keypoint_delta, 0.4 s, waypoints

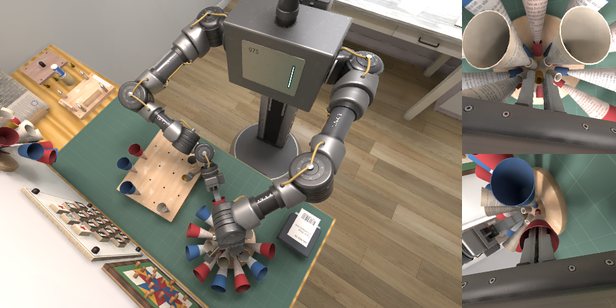R -101 829 154, 24 52 -82, -11 86 51, 3. L -63 842 24, -7 100 -6, -52 1 85, 15. Base. Camera 925, -6 91 40, 100 7 0

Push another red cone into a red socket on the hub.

R500499500500506503500498498 L499500501502500497496501506 B500500500
